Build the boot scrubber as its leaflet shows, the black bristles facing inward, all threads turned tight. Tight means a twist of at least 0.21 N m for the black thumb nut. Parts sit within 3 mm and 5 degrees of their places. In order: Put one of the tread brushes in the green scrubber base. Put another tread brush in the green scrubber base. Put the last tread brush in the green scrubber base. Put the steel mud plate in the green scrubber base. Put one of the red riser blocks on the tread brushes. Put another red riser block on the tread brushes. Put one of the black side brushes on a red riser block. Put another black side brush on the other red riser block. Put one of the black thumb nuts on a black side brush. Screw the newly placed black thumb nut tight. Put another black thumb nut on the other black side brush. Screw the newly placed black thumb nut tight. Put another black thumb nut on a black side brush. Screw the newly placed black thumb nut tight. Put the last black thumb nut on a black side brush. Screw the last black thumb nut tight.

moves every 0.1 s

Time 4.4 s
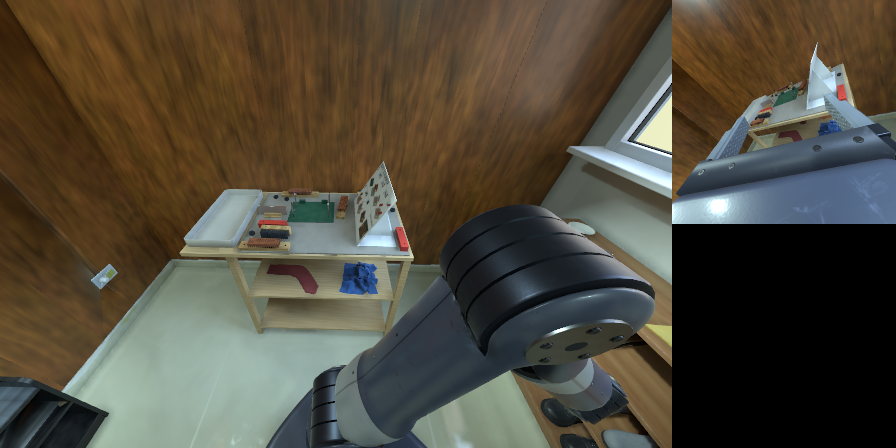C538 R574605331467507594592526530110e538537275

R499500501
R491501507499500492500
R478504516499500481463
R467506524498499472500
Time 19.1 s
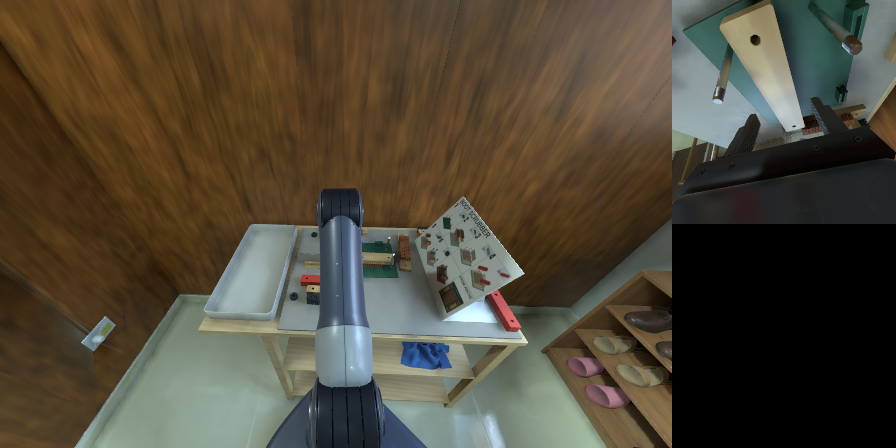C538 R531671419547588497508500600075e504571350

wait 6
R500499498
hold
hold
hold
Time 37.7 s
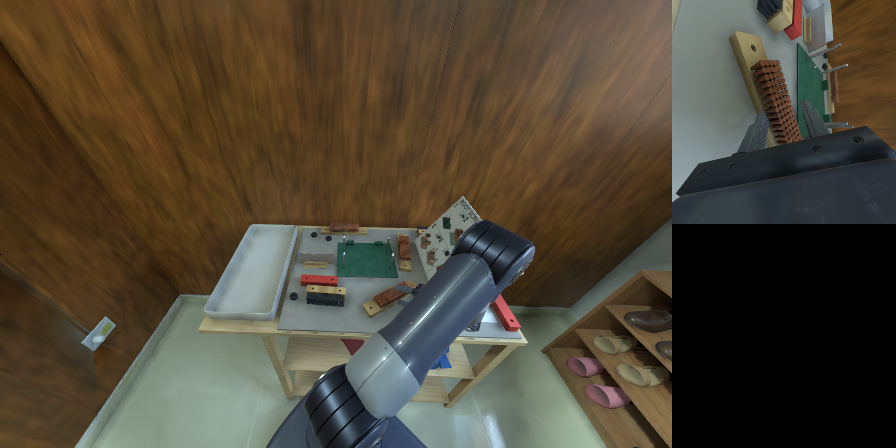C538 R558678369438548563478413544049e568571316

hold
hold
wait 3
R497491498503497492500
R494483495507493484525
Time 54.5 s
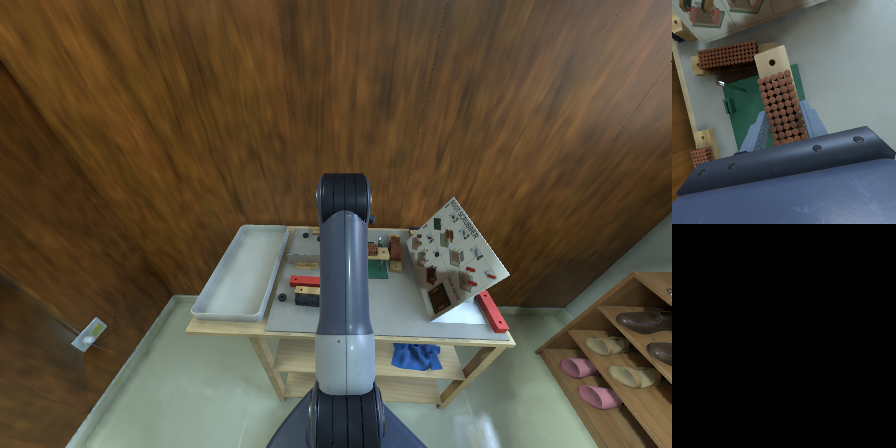C538 R532658408545590500500501400045e506556337

hold
R500501499500500500500
R500502499500500501500
R500502499500500501500
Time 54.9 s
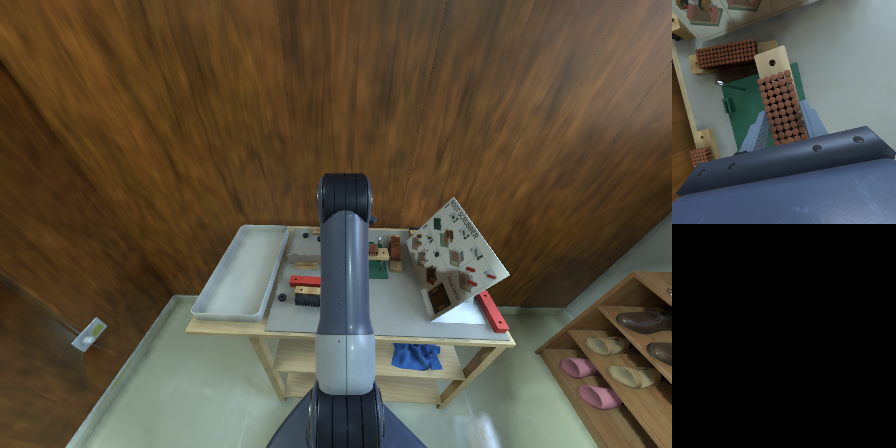C538 R532659408543590501499501400045e506556337

R499501499500500501500
R499501499500500501500
R499501499500500502500
R499502499
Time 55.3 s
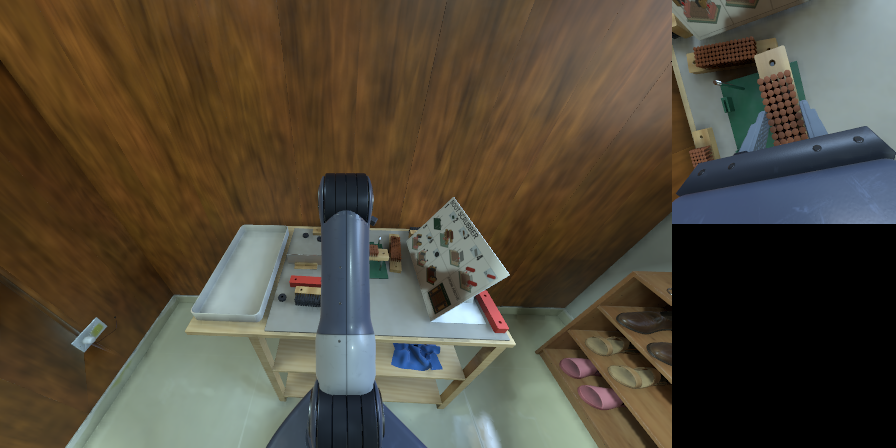C538 R532660408541591501500501400045e506556337

hold
R498502500
R499502500
hold
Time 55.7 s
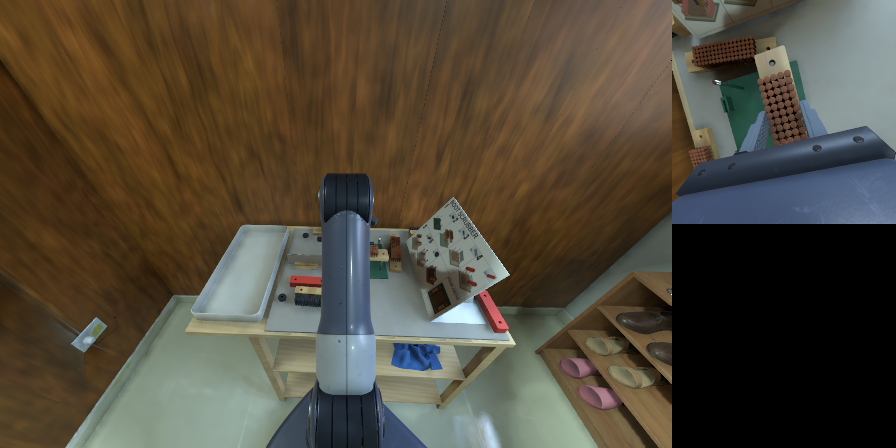C538 R532660408540591501500501400045e507556338

R499502500500500500500
R499502500500500501500
hold
R499501499500500501500
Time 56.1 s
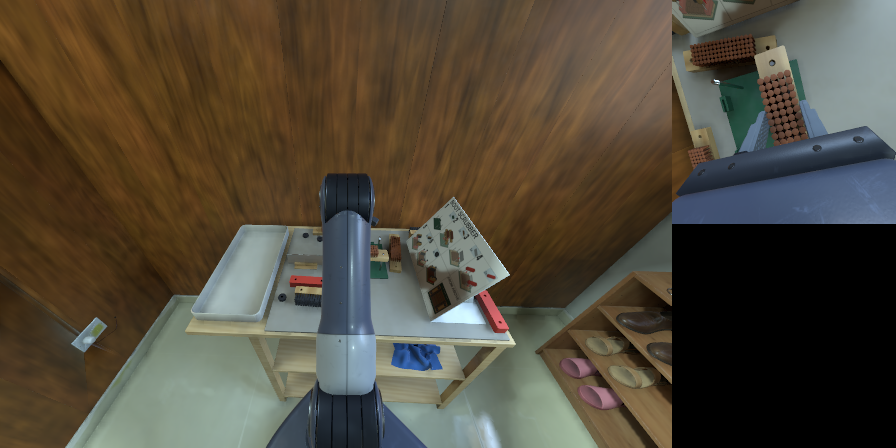C538 R532660408539592501500501400045e507557338

R499501499500500501500
R499501499
R499502499500500501500
hold
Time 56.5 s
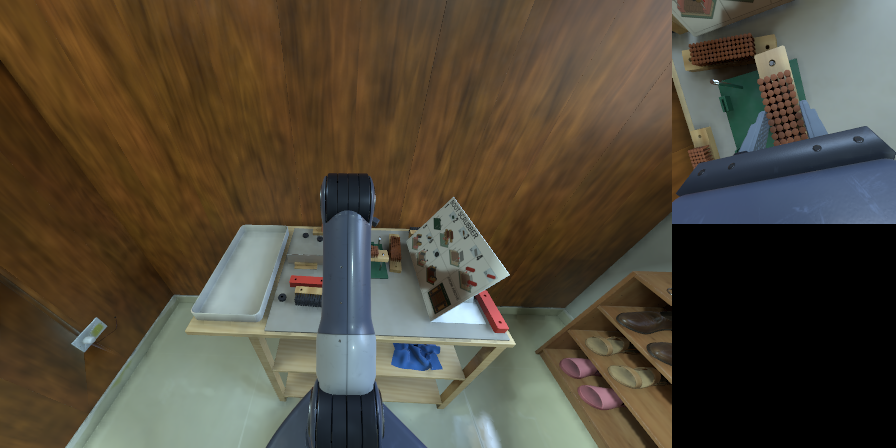C538 R533661408538592501500501400045e507556338

R499502499
R500502499
R500499499
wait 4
R499512500
R500526500
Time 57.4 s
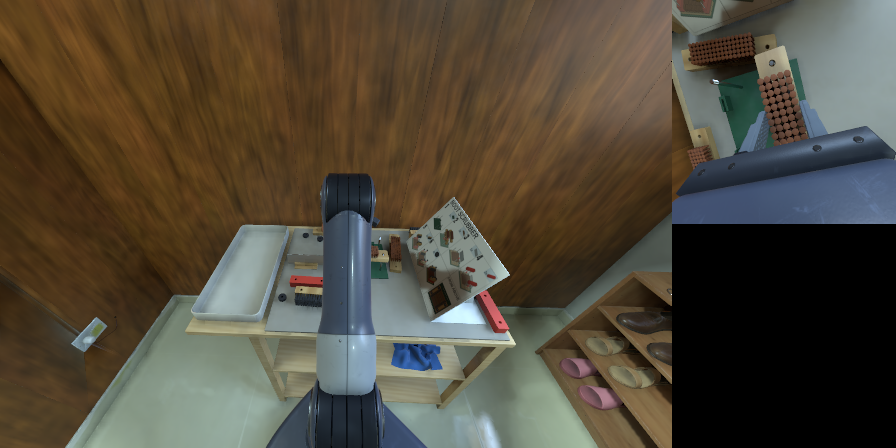C538 R533661408538592501500501400046e508557338

R499537500
R499547500
R500501503500500500500
hold
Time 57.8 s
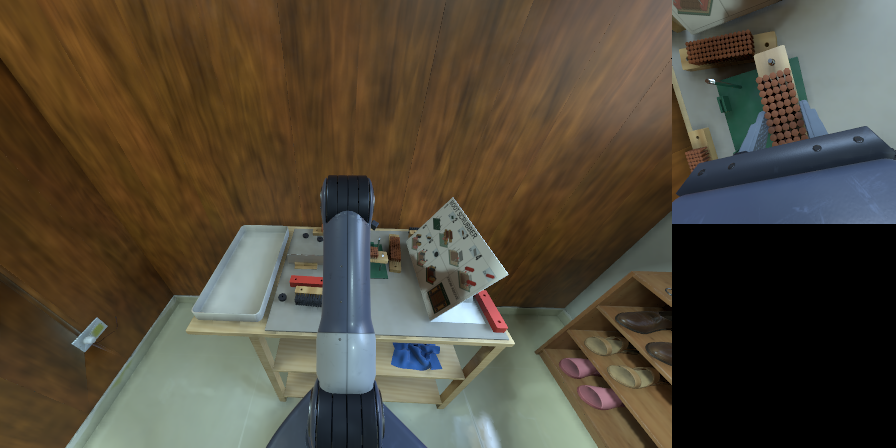C538 R533664409539592502500502400046e507558341

R500498503499500500500
hold
hold
hold
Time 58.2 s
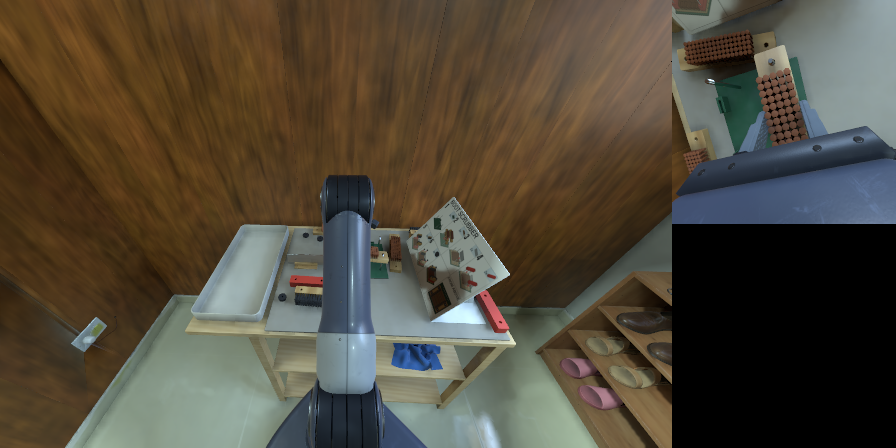C538 R533664408539592500499501400046e508558339

R500496502501499499500
R500494501501500498500
R499491501501500496500
R499488501500501495500
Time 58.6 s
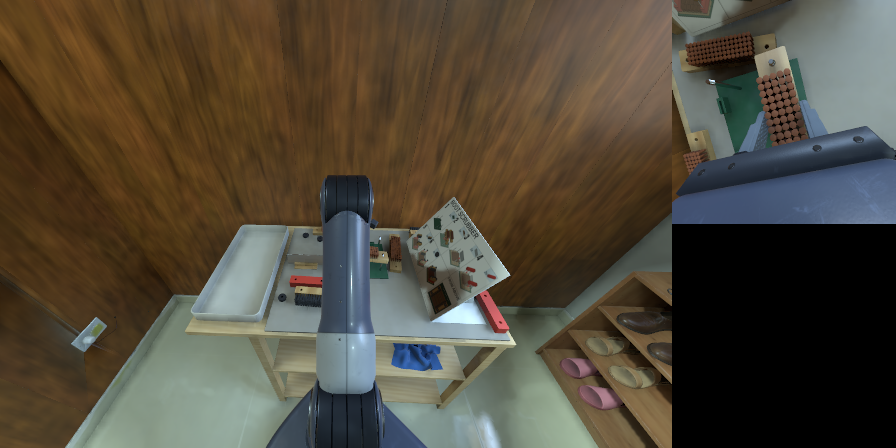C538 R533663408541591500499500400046e507558339

R498485502499501493500
R498484501499501492500
R498485500500501493500
R499487500501501494500
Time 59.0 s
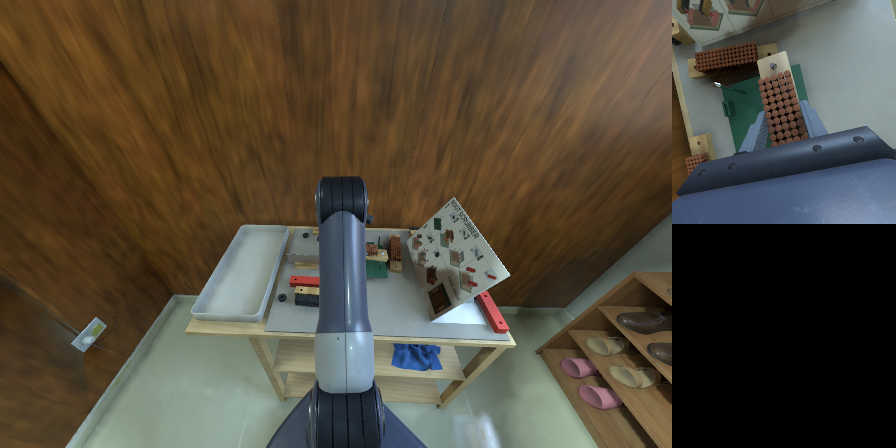C538 R532660408548587496497497400046e505559340

hold
hold
hold
hold
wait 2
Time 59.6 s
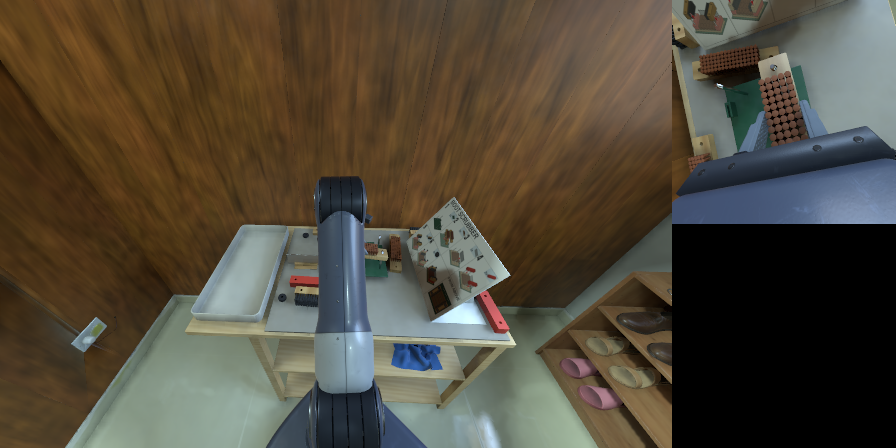C538 R532660409550587497497498400046e504559340

hold
R499496497
R499498496500500499500
R499499496
R500500496500500499500
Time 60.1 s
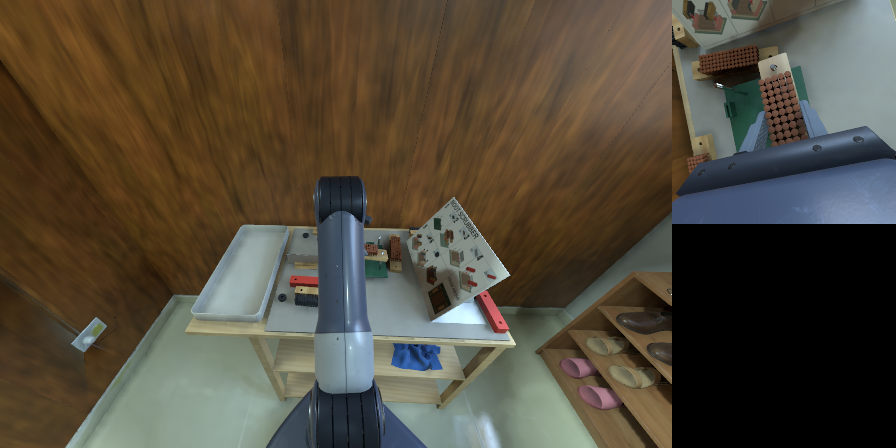C538 R532661408550586498497499400046e504559340

R500501496
R500501497500500500500
R500501499500501500500
R500501500
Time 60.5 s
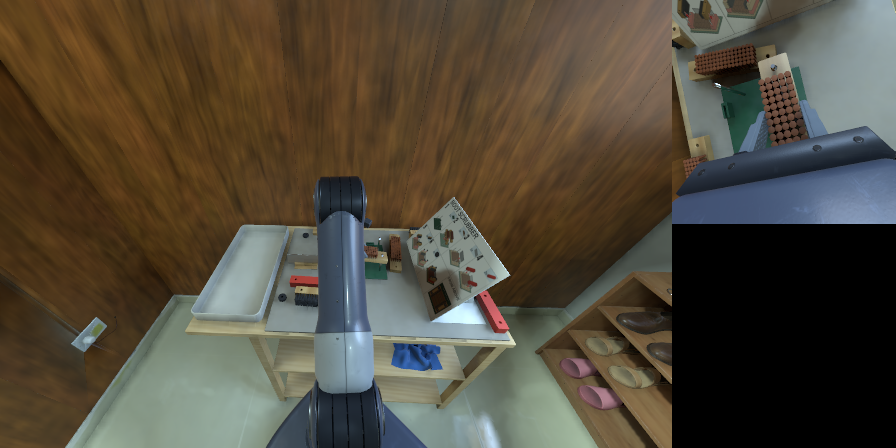C538 R532663407551586498496500400046e504560340

R500500501500501500500
R500498502501501500500
hold
R501498501501500501500
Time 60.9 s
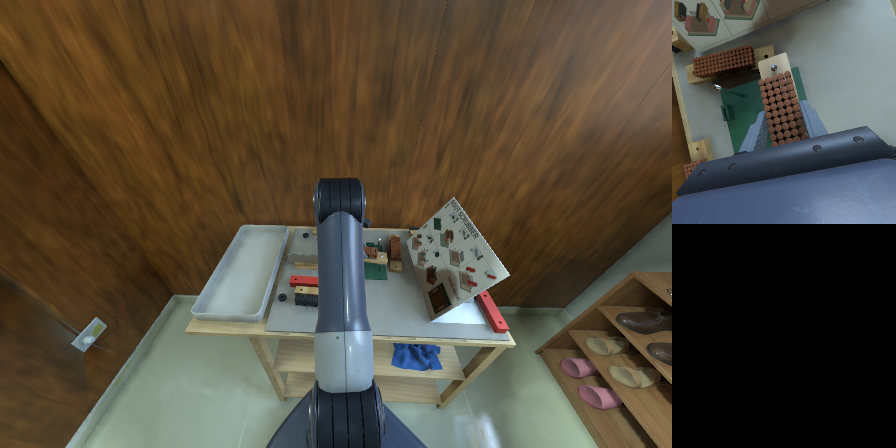C538 R532663408551586496493499400046e504561341

hold
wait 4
R500499500500499500500
R500499499
R500500499500498500500
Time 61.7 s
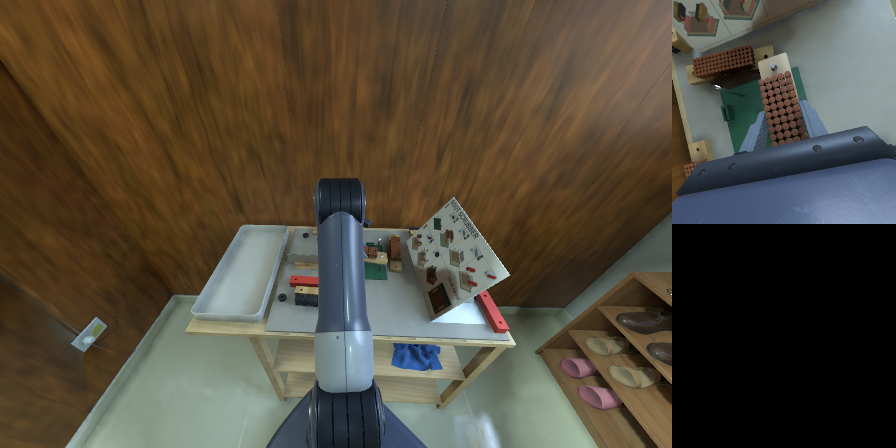C538 R532663408551586496493499400046e504561342

hold
R500500499500499499500
hold
R500501499500499498500
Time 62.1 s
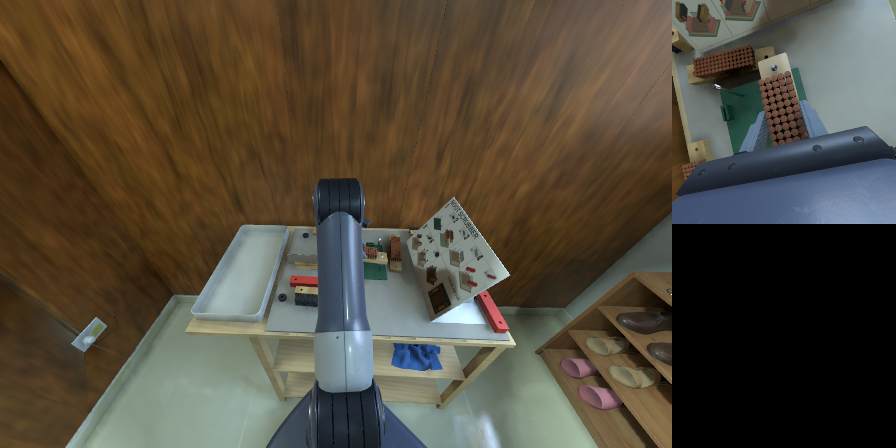C538 R532663408552585496494499400046e503561342

R500501499500499497500
R500501499500500497500
R500501499500500498500
R500502499500500498500
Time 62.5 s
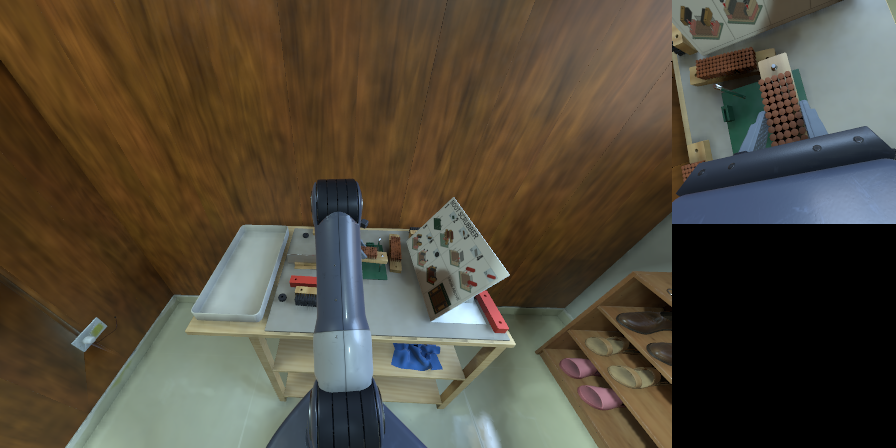C538 R532664408555583496494499400046e502562343

hold
hold
R500501499
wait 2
R500504499500500499500
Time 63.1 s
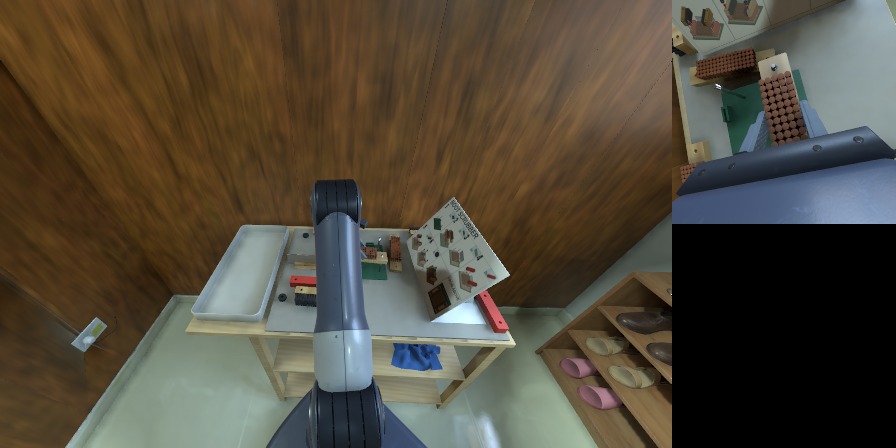C538 R532664408556583496494499400046e502562343

R499506499500499497500
R499508498500499496500
R499508498500500496500
R500512499500500497500
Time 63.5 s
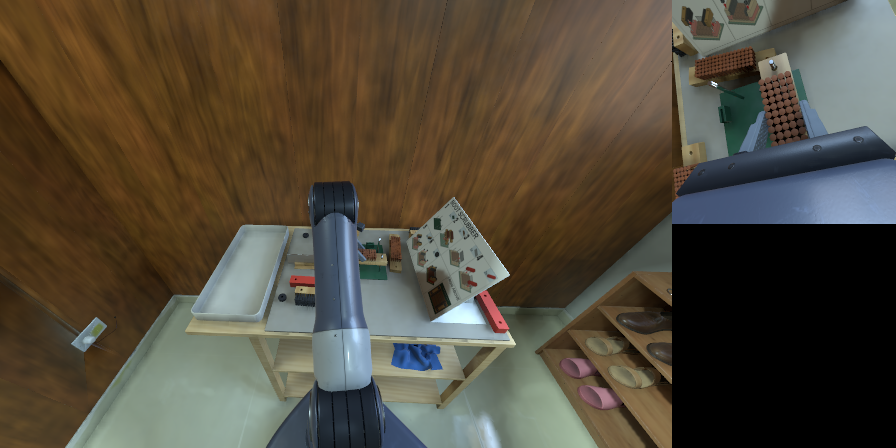C538 R532667407560580496494499400046e500565345

R500516499
R500521499
R500523499
R500523500
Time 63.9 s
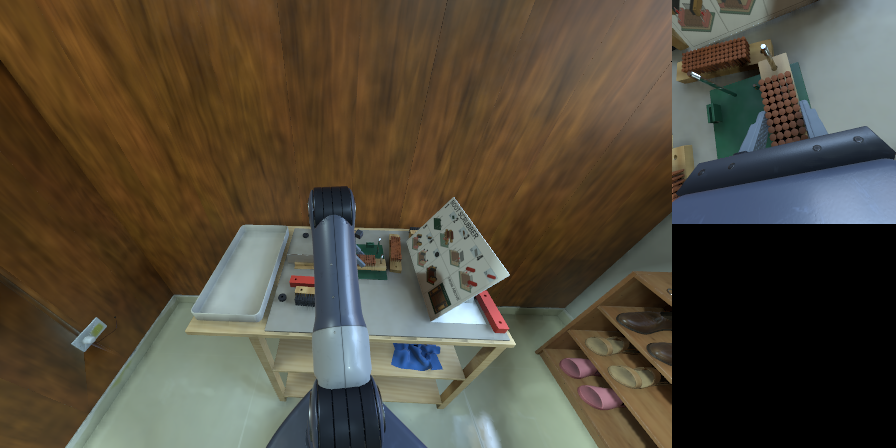C538 R532677407561579496494499400046e500570349

R500520499
R499515499
R499509499
R500504499
